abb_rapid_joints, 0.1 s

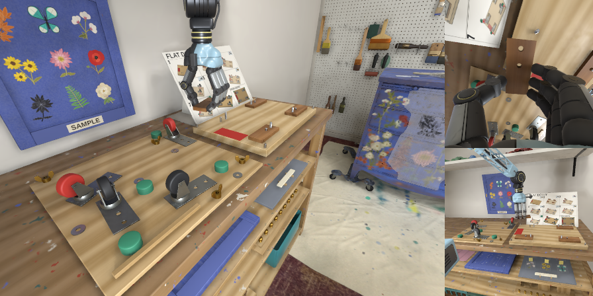R joints -1 47 -39 92 38 53 122, 731 -271 123, 4 0 -100, -99 -11 -4, 44, tips 0 -37 175, 30 32 178, 0 31 178, -30 29 178. Torso joints 497. Base. Camera 357 304 321, 42 -77 -48, -89 -46 -4
MoveAbsJ [-1.3,47.0,-38.9,91.9,37.9,53.4,121.8], vmax, fine, tool0;
g_MoveTo 44.1;
Set_thumb [0.0,-36.7,175.3];
Set_index [30.3,31.9,177.5];
Set_middle [0.0,30.6,177.6];
Set_ring [-30.3,29.3,177.7];
Set_torso [496.9];
Set_base [0.0,0.0,0.0];

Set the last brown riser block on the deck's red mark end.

MoveAbsJ [-0.5,49.2,-40.7,92.2,40.9,52.7,129.8], vmax, fine, tool0;
g_MoveTo 29.3;
Set_thumb [0.0,-14.1,168.8];
Set_index [30.3,20.0,174.5];
Set_middle [0.0,20.1,174.9];
Set_ring [-30.3,17.9,175.0];
